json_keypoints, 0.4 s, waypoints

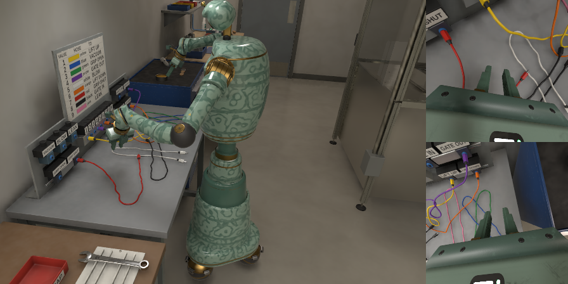R 410 -363 255, 50 0 -87, 0 -100 1, 26. L 477 317 108, 36 -31 -88, -67 -74 -1, 26. Base. Camera -84 1515 827, 9 -88 -47, -99 -13 5
{"right": {"points": [349.9, -362.1, 358.8, 409.5, -339.9, 254.6, 409.6, -385.4, 254.9]}, "left": {"points": [433.8, 354.1, 213.6, 462.0, 299.7, 108.0, 492.6, 333.5, 108.6]}, "base": [0.0, 0.0, 0.000]}

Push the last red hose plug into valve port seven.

{"right": {"points": [350.4, -362.0, 358.8, 410.0, -339.8, 254.5, 410.1, -385.4, 254.8]}, "left": {"points": [389.3, 306.0, 181.5, 391.1, 242.5, 77.2, 433.2, 259.8, 77.3]}, "base": [-0.1, 0.0, 0.000]}
